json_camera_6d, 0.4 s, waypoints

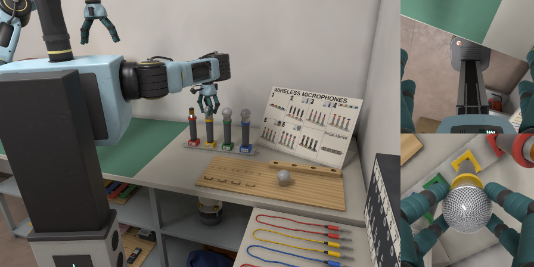R 41 -110 1390, 6 91 41, -54 -32 78, 33, tips 19 -25 131, 19 24 131, -19 26 131, -19 -24 131. L -406 -382 1181, 6 91 40, 100 -5 -5, 112, tips 19 66 131, 19 -66 131, -19 -66 131, -19 66 131. Base. Camera 1441, -6 -91 -40
{"right": {"position": [0.041, -0.110, 1.390], "rotation": [-0.837, 0.268, -0.476, -0.544, -0.315, 0.778], "gripper": 0.033, "thumb": [0.019, -0.025, 0.131], "index": [0.019, 0.024, 0.131], "middle": [-0.019, 0.026, 0.131], "ring": [-0.019, -0.024, 0.131]}, "left": {"position": [-0.406, -0.382, 1.181], "rotation": [0.024, -0.404, 0.915, 0.998, -0.045, -0.046], "gripper": 0.112, "thumb": [0.019, 0.066, 0.131], "index": [0.019, -0.066, 0.131], "middle": [-0.019, -0.066, 0.131], "ring": [-0.019, 0.066, 0.131]}, "base": [0.000, 0.000, 0.000]}

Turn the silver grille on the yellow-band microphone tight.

{"right": {"position": [0.041, -0.110, 1.390], "rotation": [-0.321, 0.403, -0.857, -0.946, -0.086, 0.314], "gripper": 0.042, "thumb": [0.019, -0.029, 0.130], "index": [0.019, 0.029, 0.131], "middle": [-0.019, 0.029, 0.131], "ring": [-0.019, -0.028, 0.131]}, "left": {"position": [-0.406, -0.382, 1.181], "rotation": [0.024, -0.405, 0.914, 0.998, -0.044, -0.046], "gripper": 0.112, "thumb": [0.019, 0.066, 0.131], "index": [0.019, -0.066, 0.131], "middle": [-0.019, -0.066, 0.131], "ring": [-0.019, 0.066, 0.131]}, "base": [0.000, 0.000, 0.000]}
